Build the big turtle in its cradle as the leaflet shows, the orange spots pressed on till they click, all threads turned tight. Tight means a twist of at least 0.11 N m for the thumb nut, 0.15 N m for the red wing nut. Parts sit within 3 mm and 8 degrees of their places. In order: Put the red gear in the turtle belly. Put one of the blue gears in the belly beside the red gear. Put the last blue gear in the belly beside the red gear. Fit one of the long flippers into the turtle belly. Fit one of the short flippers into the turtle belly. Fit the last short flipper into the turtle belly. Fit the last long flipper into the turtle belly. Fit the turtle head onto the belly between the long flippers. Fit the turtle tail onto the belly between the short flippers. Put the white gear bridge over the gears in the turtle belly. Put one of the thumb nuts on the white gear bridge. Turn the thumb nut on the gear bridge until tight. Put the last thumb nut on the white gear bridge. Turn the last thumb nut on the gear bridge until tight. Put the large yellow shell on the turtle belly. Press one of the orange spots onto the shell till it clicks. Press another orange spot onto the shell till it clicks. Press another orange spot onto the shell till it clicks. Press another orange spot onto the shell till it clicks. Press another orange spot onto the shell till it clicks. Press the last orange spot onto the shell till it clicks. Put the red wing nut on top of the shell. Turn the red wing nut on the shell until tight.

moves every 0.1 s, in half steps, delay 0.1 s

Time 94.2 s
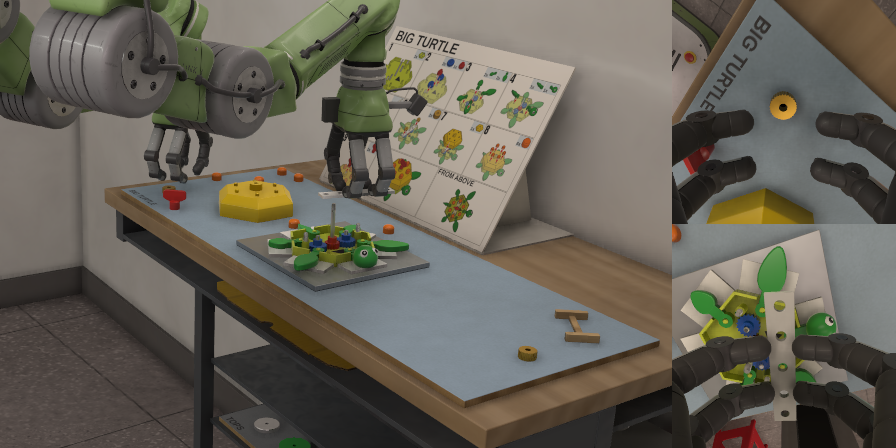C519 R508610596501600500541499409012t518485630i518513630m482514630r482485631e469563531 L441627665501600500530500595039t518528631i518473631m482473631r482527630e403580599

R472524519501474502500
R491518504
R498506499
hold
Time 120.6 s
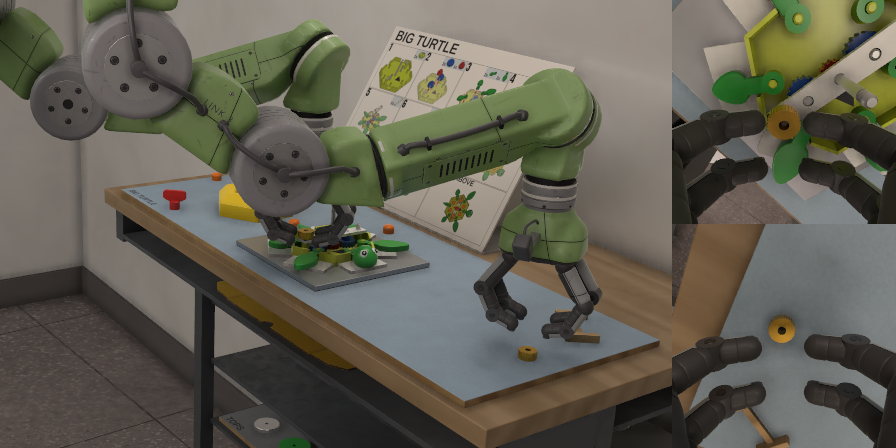C519 R560627529500600500410500543026t518479630i518521631m482522631r482479631e486576511 L494626590500600500600500503023t518519631i518480631m482481630r482519630e418579585

L502498501500476500500
L496498501500496500500
L496498501
hold
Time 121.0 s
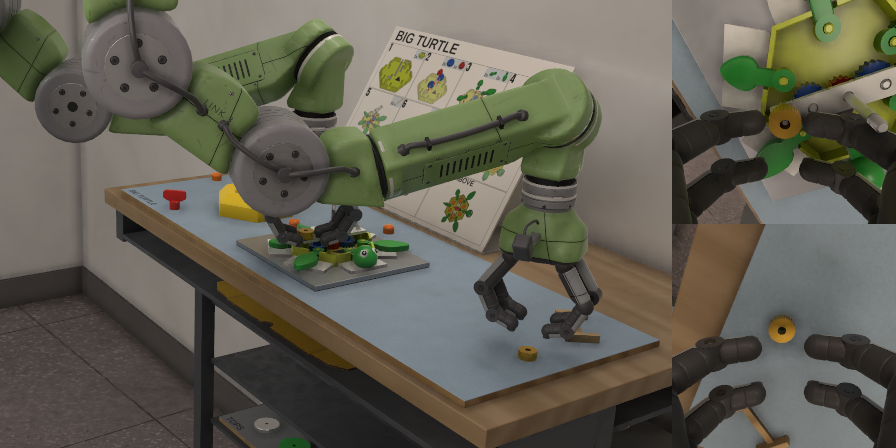C519 R560627529500600500410500543026t518479630i518521631m482522631r482479631e486576511 L495626590500600500597500523023t518519631i518480631m482481630r482519630e419579585

Lt500497500i500503500m500502501r500497500
L498500499500502500500t500495500i500505500m500504501r500495500
Li500505500m500505500
L498498499500502500500t500501500i500505500m500505500r500495500
Lt500499499i500504498m500503499r500498499
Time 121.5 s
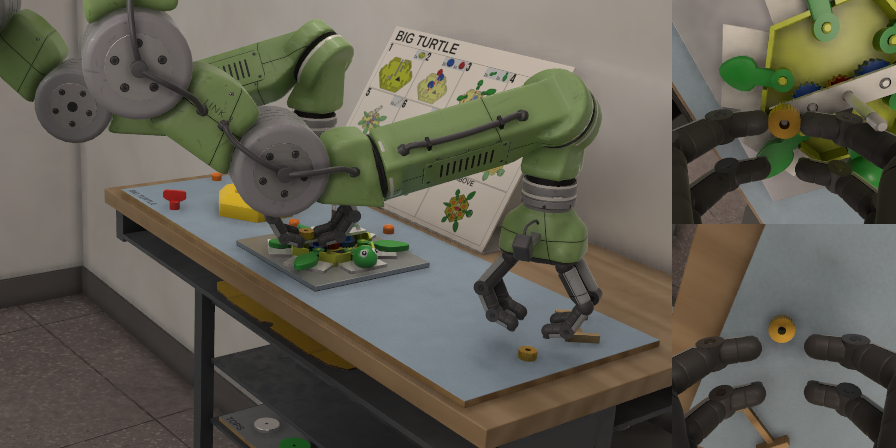C519 R561627529500600500410500543026t518479630i518521631m482522631r482479631e486576511 L495626590500600500598500522017t518516631i518483631m482484631r482515630e419579585

L496500501500502500500t500496497i500508495m500506496r500494497
L496500501500510500500t500492495i500512492m500509493r500491494
L489500501500552500500t500492495m500509494
L483498501500596500500t500491496i500513494m500507497r500493497
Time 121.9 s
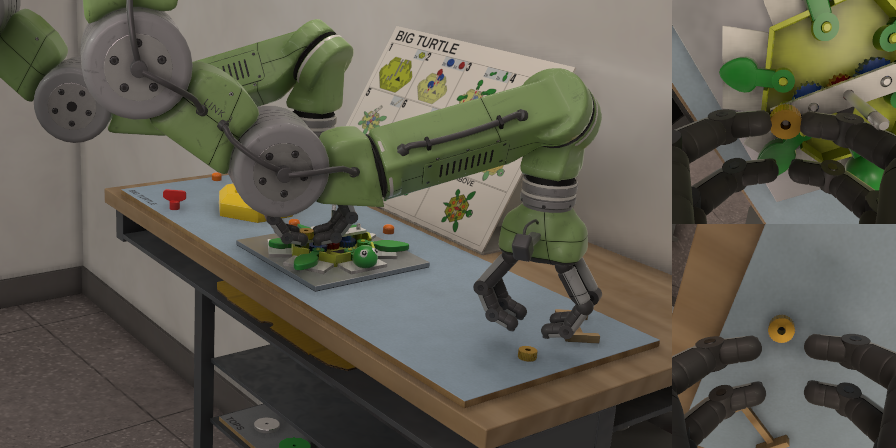C519 R560627529500600500410500543026t518479630i518521631m482522631r482479631e486576511 L494626590500600500598500518016t518516630i518485630m482491627r482510628e419579585

L481498503501614498500
L481498507499616498500
L484498512500618500500
L487498515500618500500
